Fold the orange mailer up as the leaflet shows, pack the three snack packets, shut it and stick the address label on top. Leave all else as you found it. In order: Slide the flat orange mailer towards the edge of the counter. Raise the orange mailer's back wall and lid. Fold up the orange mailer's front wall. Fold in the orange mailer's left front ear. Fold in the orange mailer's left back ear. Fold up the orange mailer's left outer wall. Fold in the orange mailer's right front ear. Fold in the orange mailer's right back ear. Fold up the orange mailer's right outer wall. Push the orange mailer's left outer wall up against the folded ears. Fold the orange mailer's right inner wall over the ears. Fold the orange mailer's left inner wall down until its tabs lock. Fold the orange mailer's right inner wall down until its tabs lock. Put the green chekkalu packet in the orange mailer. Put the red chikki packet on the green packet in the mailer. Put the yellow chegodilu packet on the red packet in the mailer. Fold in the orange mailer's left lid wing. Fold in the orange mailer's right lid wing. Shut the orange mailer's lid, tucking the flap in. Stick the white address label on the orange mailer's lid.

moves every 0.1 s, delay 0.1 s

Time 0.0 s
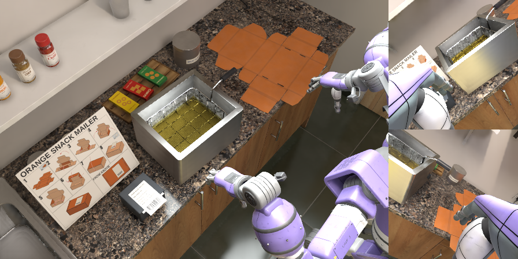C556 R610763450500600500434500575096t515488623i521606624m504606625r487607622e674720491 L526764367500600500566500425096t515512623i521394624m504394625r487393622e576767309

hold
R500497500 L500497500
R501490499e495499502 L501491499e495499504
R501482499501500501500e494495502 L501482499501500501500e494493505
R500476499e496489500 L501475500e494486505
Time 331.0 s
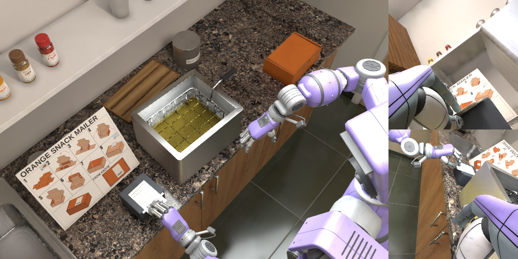C556 R558798427507600499405507469088t515495624i521598626m504598625r487599621e646750464 L469816376432540561530591473006t515464625i521444625m504443626r488445622e530784278

Lt500495500i500505500m500506500r500504500
Lt500497500i500499500m500500499
Lt501492497i500504498m500503498r500502499
Lt502484493i499509496m500505497r500503498
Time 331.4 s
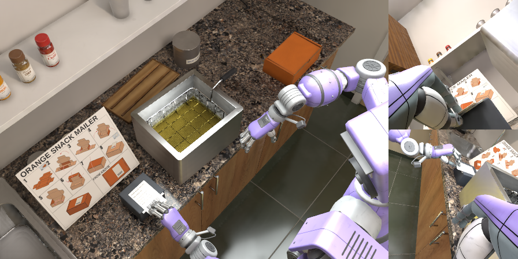C556 R558798427507600499405507469088t515495624i521598626m504598625r487599621e646750464 L469815376432540561530592473001t515462625i521445626m504445626r488448622e530784278

Lt502479491i499513495m500507497r501504498
Lt502481492
Lt502481492m501507497
hold
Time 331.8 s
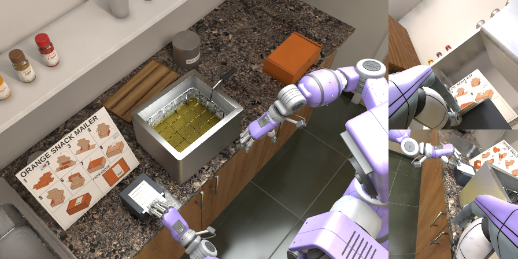C556 R558798427507600499405507469088t515495624i521598626m504598625r487599621e646750464 L469815376431540561530592473000t515459624i521447625m504446625r488448622e530784278

hold
L498493501
L496484504
L493480506
L492480507
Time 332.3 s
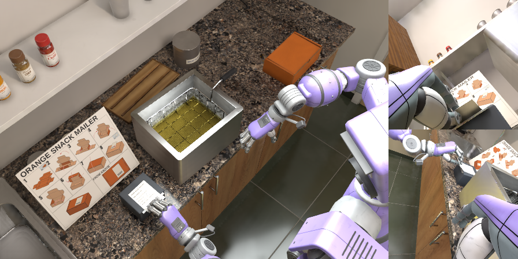C556 R558798427507600499405507469088t515495624i521598626m504598625r487599621e646750464 L468811377432540561530592473000t515458623i520448625m505447625r488449622e530783278

L491480507
L492480507
L492480507
L492480507
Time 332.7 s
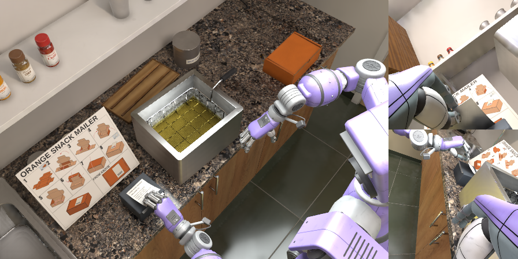C556 R558798427507600499405507469088t515495624i521598626m504598625r487599621e646750464 L464803380432541561530591473000t515457623i521447625m505447625r488451621e528781278

L493480507
L495478507501500501500
L506468508505500504500e495495502
L518461509509500508500e498498501
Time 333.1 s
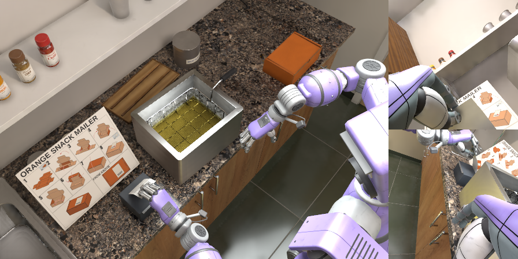C556 R558798427507600499405507469088t515495624i521598626m504598625r487599621e646750464 L462793383431539561529592474000t515457623i521447625m505447625r488451621e526779279

L526458509511501510500e500502502
L529458509511501510500e502505504
L532460511511501510500e502507507
L533462514511502510500t502484494i499512495
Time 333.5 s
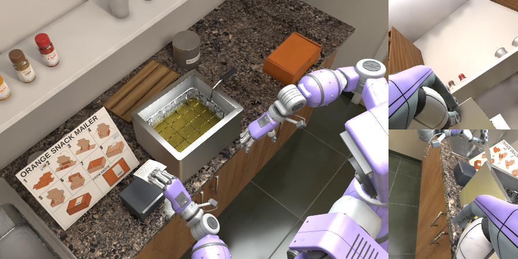C556 R558798427507600499405507469088t515495624i521598626m504598625r487599621e646750464 L473774388428519566515598489000t515457623i521447625m505447625r488451621e525779280

L535472520508503509500
L536479524506504508500
L523490516504503505500
L508497506
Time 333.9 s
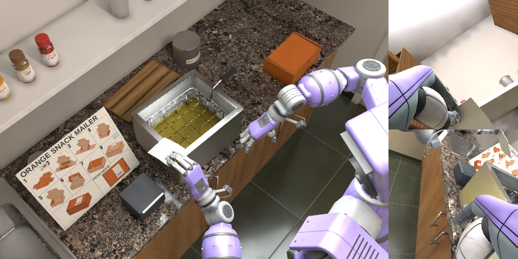C556 R558798427507600499405507469088t515495624i521598626m504598625r487599621e646750464 L488762396429503571503600500000t515457623i520447625m505447625r488451621e526784286

hold
L500500500
hold
hold
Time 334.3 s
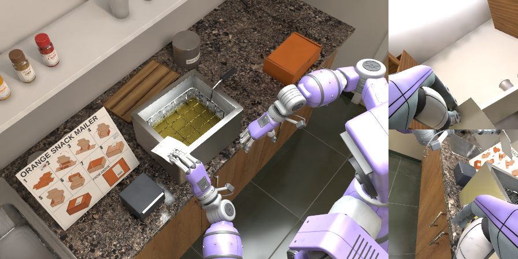C556 R558798427507600499405507469088t515495624i521598626m504598625r487599621e646750464 L488762396430501571503600501000t515457623i520447625m505447625r488451621e527785287

B500499500
B500497500
B499494501
B499492501
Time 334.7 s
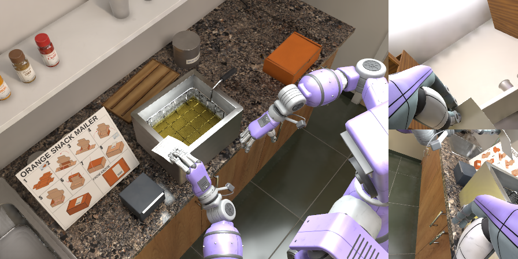C556 R558798427507600499405507469088t515495624i521598626m504598625r487599621e646750465 L489762397430501571503600501000t515457623i520447625m505447625r488451621e527785288

B498490502
B498488502
B498486502
B498484502
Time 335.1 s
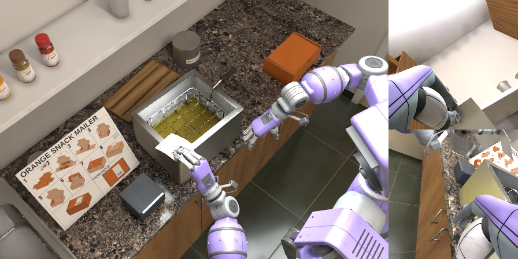C556 R561798430507600499405507469088t515495624i521598626m504598625r487599621e649750468 L492762399429501571503600501000t515457623i520447625m505447625r488451621e530785290

B497482502
B496479503
B496478503
B496476504
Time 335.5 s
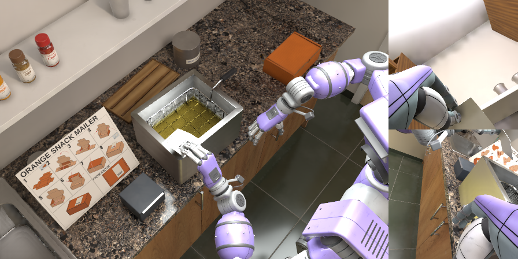C556 R567798436507600499406507468088t515495624i521598626m504598625r487599621e654750473 L498762404429501570503600501000t515457623i520447625m505447625r488451621e536785295

B496474504
B496472504
B496471504
B496470504
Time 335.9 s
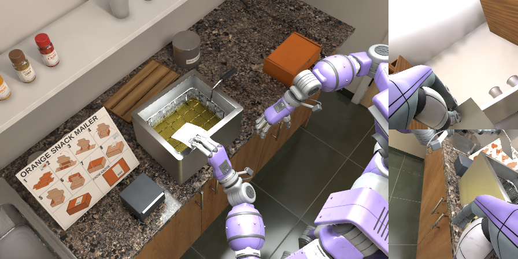C556 R574798443507600499406507467088t515495624i521598626m504598625r487599621e660750481 L505762411428501569503600501000t515457623i520447625m505447625r488451621e545785302

B495468505
B495467505
Lt502485494i500513494 B494465505
B494464505
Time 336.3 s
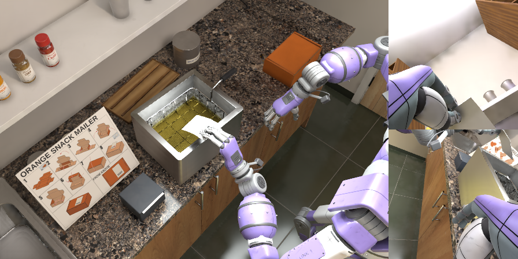C556 R583798452507600499406507465088t515495624i521598626m504598625r487599621e668750492 L515762419427501568503600501000t515457623i520447625m505447625r488451621e556785311

B494463505
B495462505
B494461505
B494460506
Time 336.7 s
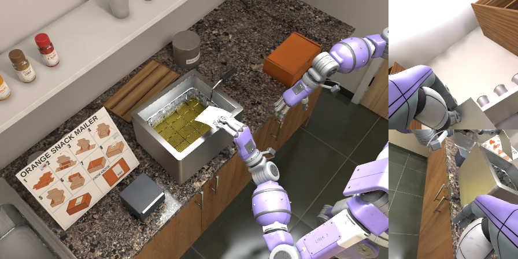C556 R593798463507600499407507464088t515495624i521598626m504598625r487599621e678750503 L525762429426501567503600501000t515457623i519447625m505447625r488451621e568785321

B494460506
B494460506
B494460506
B494459506
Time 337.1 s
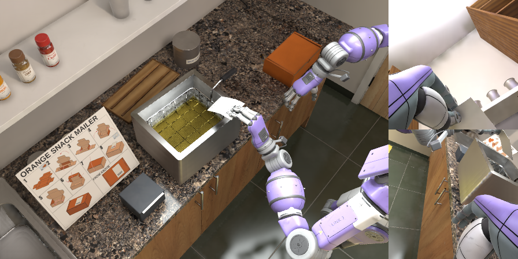C556 R604798475507600499408507462088t515495624i521598626m504598625r487599621e688750517 L537762440425501566502600501000t515457623i519447625m505447625r488451621e581785332

B494459506
B493459506
B493460505
B494459505
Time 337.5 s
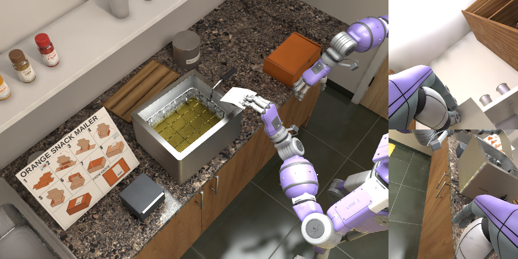C556 R615798487507600500408507461088t515495624i521598626m504598625r487599621e698750530 L548762451424501564503600501000t515457623i519447625m505447625r488451621e594785344

B494460506
B494460506
B494462506
B494463505
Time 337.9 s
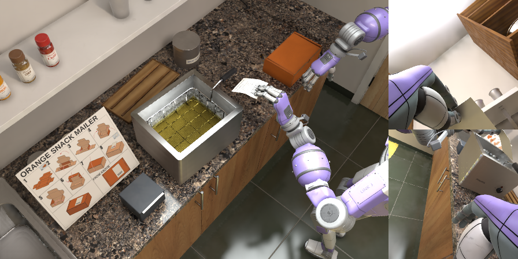C556 R625798499507600500409507459088t515495624i521598626m504598625r487599621e708750544 L559762462423501563502600501000t515457623i519447625m505447625r488451621e607785356

B494463505
B495463505
B495465505
B495467505
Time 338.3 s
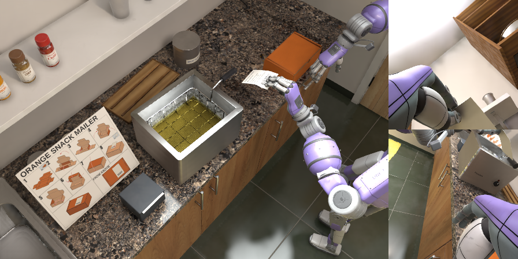C556 R634798511507600500410507458088t515495624i521598626m504598625r487599621e716750557 L569762472422501562502600501000t515457623i519447625m505447625r488451621e619785367

B495468505
B495469504
B495471504
B496473504
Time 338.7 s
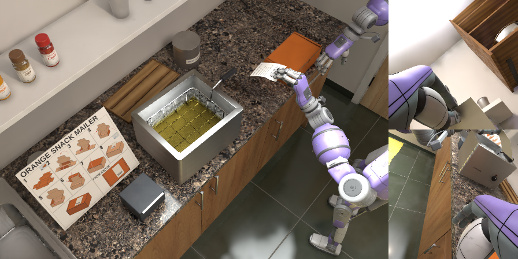C556 R642798520507600500410507457088t515495624i521598626m504598625r487599621e724750568 L577762481421501561502600501000t515457623i519447625m505447625r488451621e629785377

B496474504
B496476503
Lt501486494i500514494m500506496 B497478503
B497480503
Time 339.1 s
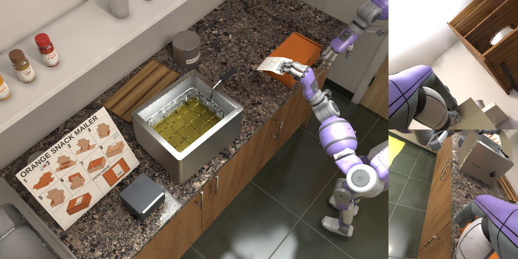C556 R648798528507600500411507456088t515495624i521598626m504598625r487599621e729750577 L584762488420501560502600501000t515457623i519447625m505447625r488451621e637785385

B497481503
B498484502
B498486502
B498488502
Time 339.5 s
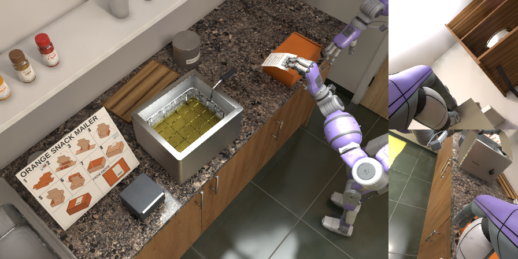C556 R653798534507600500411507455088t515495624i521598626m504598625r487599621e733750584 L589762493420501559502600501000t515457623i519447625m504447625r488451621e642785391

B498490502
B499492501
B499495501
B500497500
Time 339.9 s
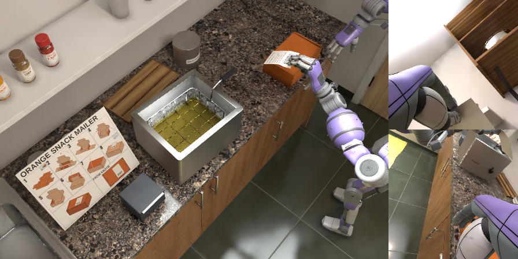C556 R655798537507600500411507454088t515495624i521598626m504598625r487599621e736750587 L591762496419501559502600501000t515457623i519447625m504447625r488451621e646785394

hold
hold
hold
hold
R491499511500499499500t500504500i500497500m500496500r500496500 L511506516499502500500
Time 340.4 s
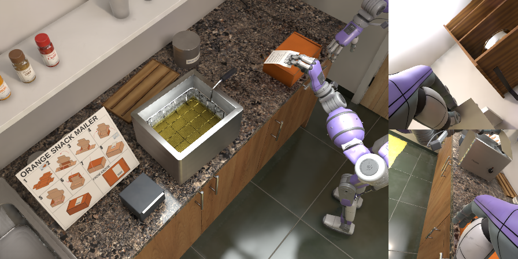C556 R655798537507600500411507454088t515495624i521598626m504598625r487599621e736750588 L591762496419501559502600501000t515457623i519447625m504447625r488451621e646785394

R481498523500498497500t500505500i500496500m500495500r500495500 L521513533499503500500
R478497529500497496500m500495500r500495500 L522518540498503499500
R478496530500496497500t500504500i500497500m500496500r500496500 L520522540497503498500
R480496529500496497500t500503500i500496500m500497500 L520523538497503498500
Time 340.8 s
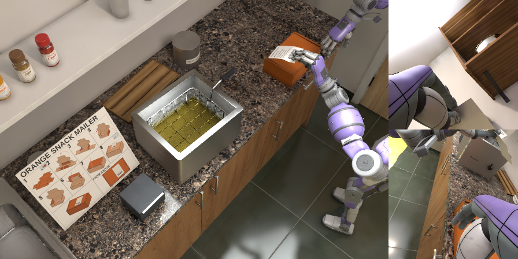C556 R649797545511599500413510452079t515499625i521594626m504594625r487594621e732750587 L598767507421503562503600499000t515457623i519447625m504447625r488451621e647791403

R482496529500496498500t500509501 L520524537497503497500e505513531
R482495531501496499500t500501500i500500499 L520525539497502497500
R483496532501495499500t500506500i500497500m500498500 L519524539497501497500m500505498
R484496531502495499500t501516499i500490500m500494499 L519523538498501497500
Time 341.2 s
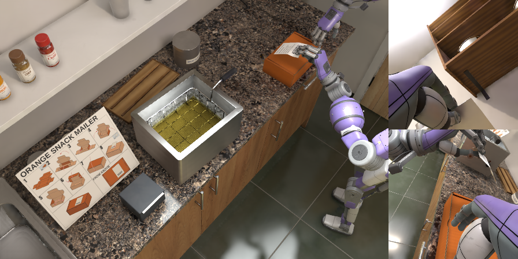C556 R641795558514599501416513447070t515506625i521591626m504591625r487592621e725749586 L606777524424508564507600495000t515457623i519447625m504447625r488451621e650798417

R484496531502496500500t500498499i500500501m500501500 L519524538498501498500
R484495531502496501500i500504500m500502500 L521524539498501498500
R485496532503496502500 L521524539498501498500
R485496530503497503500t500495500 L521526537
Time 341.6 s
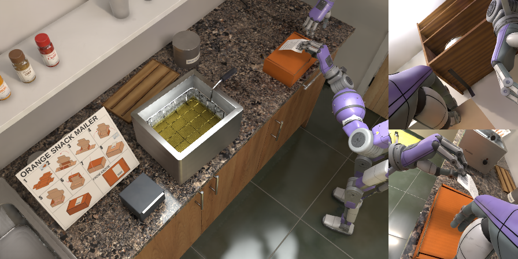C556 R634793572515599504420514441067t515508624i521589626m504590625r487592621e717748584 L615788541425512565510599492000t515457623i519447625m504447625r488451621e656802433

R485496526504497503500e484492494 L520526533499501499500
R490498516 L512516520
L504505507
hold
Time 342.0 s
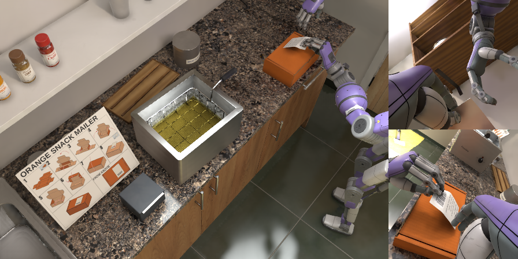C556 R628792582511599508423514438073t515503624i521591626m504590625r487592621e711746582 L622797554425514565511599491000t515457623i519447625m504447625r488451621e662803446

hold
hold
hold
hold
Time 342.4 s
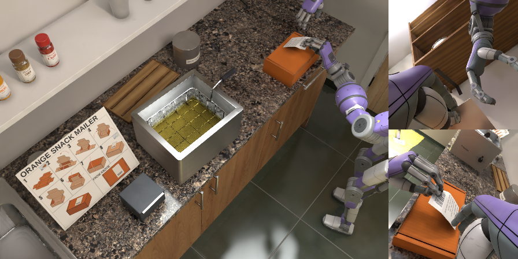C556 R628792582511599509423514438073t515503624i521591626m504590625r487592621e711746582 L622797554425514565511599491000t515457623i519447625m504447625r488451621e662803446

R499499500
hold
hold
hold
